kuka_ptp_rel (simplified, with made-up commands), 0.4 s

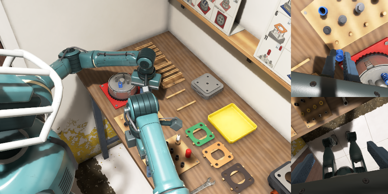R joints 112 25 -81 109 -65 100 -93, 349 -49 288, 0 0 -100, 0 -100 0, 110. L joints 57 53 -52 93 70 -102 88, 485 335 76, 0 2 -100, -84 55 2, 16. Torso joints 402. Base. Camera 214 -482 1047, 21 63 -75, 95 -32 0

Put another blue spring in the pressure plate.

L: PTP_REL {A1 -0.74, A2 10.19, A3 4.35, A4 1.17, A5 4.82, A6 -1.20, A7 -7.65}
L: GRIP(0.0)
